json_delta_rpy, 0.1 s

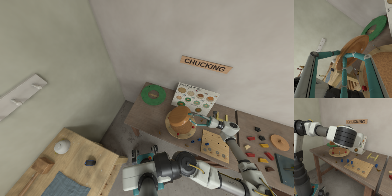R 324 -405 257, 54 83 -10, -5 -8 -99, 12, tips 0 -16 197, 3 11 196, -5 10 196. Base. Head -10 58. Camera 85 -24 1006, 52 -9 -85, -17 -98 -1

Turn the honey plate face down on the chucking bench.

{"arm": {"position": {"x": -3.1, "y": -4.1, "z": -5.6}, "rotation": {"roll": 0.9, "pitch": -0.4, "yaw": -0.5}, "grip": 0.14}}
